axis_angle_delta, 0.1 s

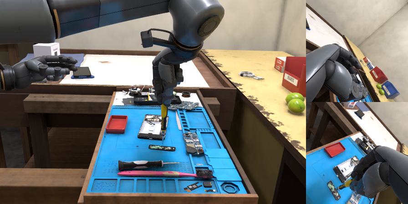R 725 -209 132, 3 1 -100, 12 99 2, 3, tips 17 35 123, 24 57 124, 6 54 125, -14 43 56. L 549 23 159, 89 -45 -2, -45 -89 -5, 43, tips 17 -17 124, 26 -76 125, 6 -76 125, -13 -40 67. Camera 451 -746 353, 39 85 -36, 91 -40 3

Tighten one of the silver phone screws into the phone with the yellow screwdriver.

right position: 0.0 0.0 0.0; gripper: 0.0; thumb: 0.1 1.2 -0.4; index: -0.1 -0.7 -0.3; middle: 0.0 -0.6 -0.3; ring: 0.0 0.0 0.0
left position: 0.0 0.0 0.0; thumb: 0.0 0.0 0.0; index: 0.0 0.0 0.0; middle: 0.0 0.0 0.0; ring: 0.0 0.0 0.0
